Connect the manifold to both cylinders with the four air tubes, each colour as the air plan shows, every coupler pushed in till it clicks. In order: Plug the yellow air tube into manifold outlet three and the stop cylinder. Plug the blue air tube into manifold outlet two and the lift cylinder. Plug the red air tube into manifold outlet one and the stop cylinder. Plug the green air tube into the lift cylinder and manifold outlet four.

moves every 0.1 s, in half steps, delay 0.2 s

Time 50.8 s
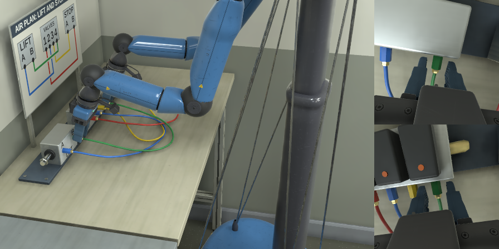C530 R425717671468595497520510597031e523663681 L412717608472596507521499598032e506675592

R547440514 L540440492
R559442520 L551442490
R567444526 L560444489
R572448529 L563448488
R570454530 L560454489
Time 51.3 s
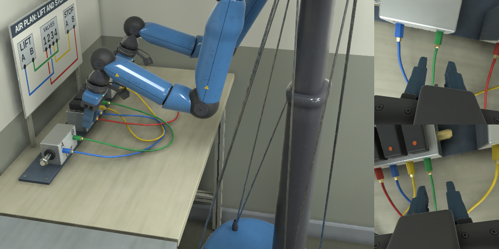C530 R437702674468595497520510597031e531668682 L423702606472596507521499598032e511676591

R560460526 L553460488
R542472517 L537470492
R525482510 L522482496
R511492505 L508494499
hold
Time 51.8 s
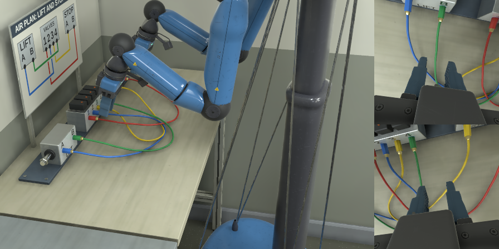C530 R453691681468595497520510597031e542672685 L437691603471596507521499598032e520677589

L500500500
hold
hold
hold
hold
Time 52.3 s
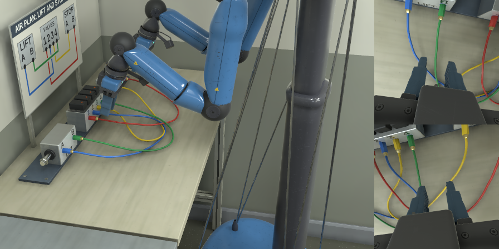C530 R453690681468595497520510597031e542673685 L437691603472596507521499598032e520677589

hold
hold
hold
hold
hold
